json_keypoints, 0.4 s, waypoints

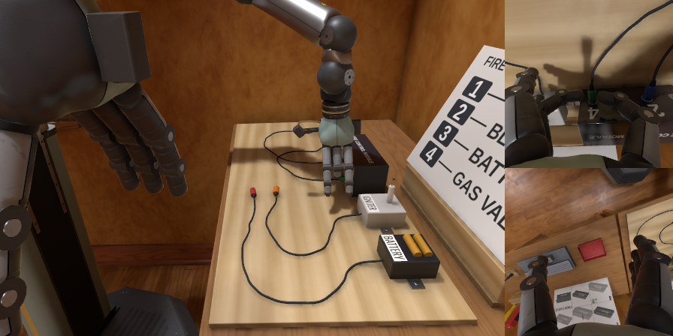R 497 -408 315, 0 0 -100, 0 100 0, 126, tips 0 -75 145, 23 74 147, 0 74 147, -23 74 147. L 641 193 58, 8 1 -100, -11 99 0, 18, tips 0 21 128, 23 -80 144, 0 -15 129, -23 -80 144. Base. Camera 652 -558 452, -25 85 -46, 96 27 -3
{"right": {"points": [497.3, -408.2, 435.0, 497.0, -481.0, 314.8, 497.0, -334.9, 315.2], "thumb": [0.0, -75.3, 145.1], "index": [23.0, 73.6, 146.7], "middle": [0.0, 73.6, 146.7], "ring": [-23.0, 73.6, 146.7]}, "left": {"points": [630.9, 191.9, 177.2, 638.8, 212.1, 57.7, 642.9, 174.5, 57.6], "thumb": [0.0, 21.0, 128.0], "index": [23.0, -80.2, 143.9], "middle": [0.0, -14.5, 129.4], "ring": [-23.0, -80.2, 143.9]}, "base": [0.0, 0.0, 0.000]}

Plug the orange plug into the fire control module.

{"right": {"points": [496.6, -407.5, 435.6, 496.5, -480.4, 315.5, 496.5, -334.3, 315.7]}, "left": {"points": [573.3, 171.8, 197.1, 570.5, 196.5, 77.5, 595.5, 158.3, 77.7], "thumb": [0.0, 23.0, 129.0], "index": [23.0, -100.9, 130.5], "middle": [0.0, -20.9, 130.1], "ring": [-23.0, -99.9, 130.5]}, "base": [0.0, -0.5, 0.000]}
